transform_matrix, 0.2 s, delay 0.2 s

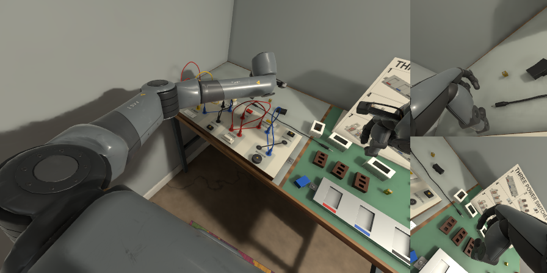R 534 -243 977, -16 -17 -97, 98 -18 -13, 10, tips 17 28 108, 26 65 109, 6 44 75, -13 40 66. L 762 120 886, 6 16 -99, -100 -6 -7, 27, tips 17 -16 108, 27 -75 109, 6 -44 75, -13 -40 67. Base. Head 28 52. Camera 115 36 1332, 54 29 -79, 47 -88 0
right matrix: 0.150 0.976 -0.160 0.534 0.970 -0.177 -0.169 -0.243 -0.193 -0.130 -0.973 0.977; gripper: 0.010; thumb: 0.017 0.028 0.108; index: 0.026 0.065 0.109; middle: 0.006 0.044 0.075; ring: -0.013 0.040 0.066
left matrix: 0.069 -0.996 0.060 0.762 -0.986 -0.059 0.157 0.120 -0.153 -0.070 -0.986 0.886; gripper: 0.027; thumb: 0.017 -0.016 0.108; index: 0.027 -0.075 0.109; middle: 0.006 -0.044 0.075; ring: -0.013 -0.040 0.067
base: 0.000 0.000 0.000
head: 0.490 0.908

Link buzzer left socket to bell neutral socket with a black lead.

right matrix: 0.150 0.976 -0.161 0.534 0.970 -0.177 -0.169 -0.244 -0.193 -0.130 -0.972 0.976; index: 0.025 0.065 0.109
left matrix: 0.064 -0.997 0.039 0.759 -0.984 -0.056 0.166 0.122 -0.164 -0.049 -0.985 0.880; gripper: 0.012; thumb: 0.017 -0.024 0.107; index: 0.026 -0.067 0.109; ring: -0.013 -0.041 0.067
